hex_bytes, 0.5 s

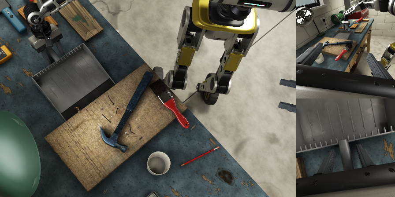R -193 1289 643, 27 92 -29, -75 1 -66, 52. L 585 1018 423, -93 21 28, 35 40 85, 110. Camera 1330, 13 93 35, 99 -14 0

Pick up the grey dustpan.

8037FB8EE800800800875800800800800800800000
